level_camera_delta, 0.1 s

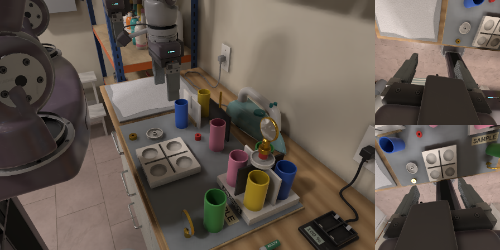R -58 299 594, 0 100 0, 42 0 -91, 90. L -220 242 823, 0 100 -1, 34 0 -94, 85. Base. Camera 1439, -1 58 82, 100 1 0

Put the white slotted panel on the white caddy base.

R521515462500500500497 L522517503500517500495 B500500500
